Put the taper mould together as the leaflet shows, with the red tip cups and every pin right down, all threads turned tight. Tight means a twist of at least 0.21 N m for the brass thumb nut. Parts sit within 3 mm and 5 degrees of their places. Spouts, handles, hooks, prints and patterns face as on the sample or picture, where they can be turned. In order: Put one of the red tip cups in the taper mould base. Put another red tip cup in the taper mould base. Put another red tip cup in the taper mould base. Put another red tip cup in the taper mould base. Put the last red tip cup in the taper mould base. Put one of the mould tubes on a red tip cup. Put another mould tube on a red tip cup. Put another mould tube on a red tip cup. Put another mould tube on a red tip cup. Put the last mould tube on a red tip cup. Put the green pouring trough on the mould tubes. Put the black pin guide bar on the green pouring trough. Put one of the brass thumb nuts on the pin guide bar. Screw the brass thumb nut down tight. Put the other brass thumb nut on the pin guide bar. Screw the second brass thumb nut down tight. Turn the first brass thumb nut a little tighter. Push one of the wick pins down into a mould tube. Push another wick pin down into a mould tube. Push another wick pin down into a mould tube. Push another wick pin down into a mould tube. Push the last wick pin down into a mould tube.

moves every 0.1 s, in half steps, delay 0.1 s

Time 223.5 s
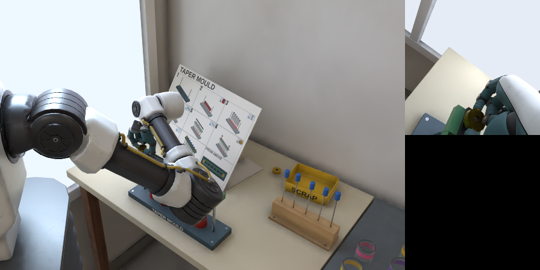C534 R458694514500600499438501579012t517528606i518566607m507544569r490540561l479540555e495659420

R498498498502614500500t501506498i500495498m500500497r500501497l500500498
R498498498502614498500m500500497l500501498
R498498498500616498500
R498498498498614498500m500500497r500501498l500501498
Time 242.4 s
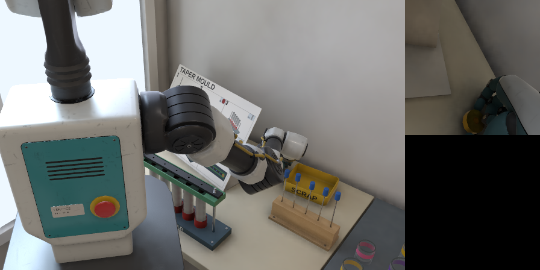C534 R570736541500600500501500600014t517526607i517566608m507543574r490540566l479540559e536659450

Rt500498499i501499498
Rt500501497i501496496m500500498r500501498l500500498
Rt500503497i501493496m500500497r500500497
Ri501495498m500500497r500500497l501500497
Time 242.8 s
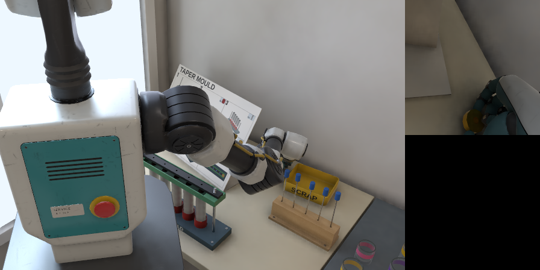C534 R570736541500600500501500600014t517525606i518566607m507544573r490540564l479540558e536659450

Rt501505499i501493499m500500497r500500497
Ri501493498m500500497r500500497l501500498
Rt500505499m500500497r500500497l500500498
Ri501493497m500500497r500500497l500500498
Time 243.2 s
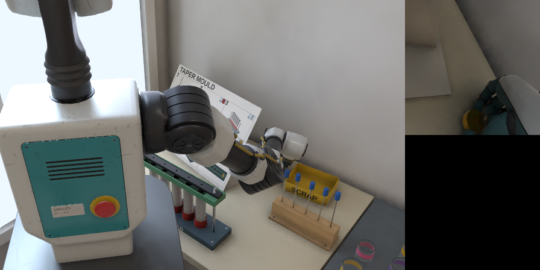C534 R570736541500600500501500600013t518526606i517566608m507544568r491540561l479540555e536659450

hold
Rm500500497r500501498l500501498
R498494496
hold
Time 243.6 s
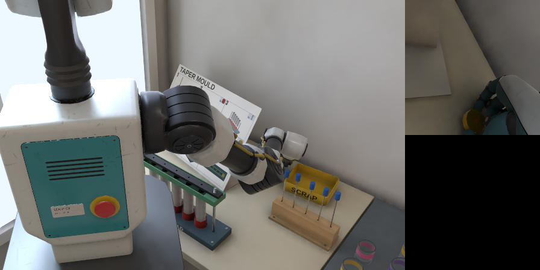C534 R570736541500600500501500600013t518526607i517566608m507544565r491540558l479540553e536659450

Rm500501498r499501499l500501498
hold
hold
R496472498r500501499
R492444501500500502500
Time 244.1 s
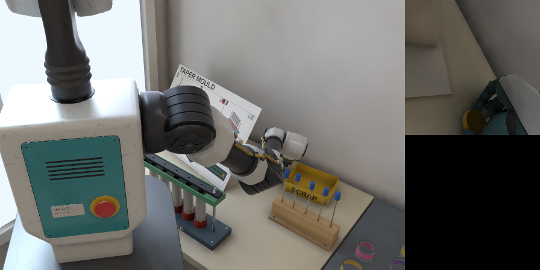C534 R570735541500600500501500600013t518526607i517566608m507545563r490542557l478541551e536660449

R486410502500504504500
R480394498501508506500
R475390493502508504500
R475404489500506502500
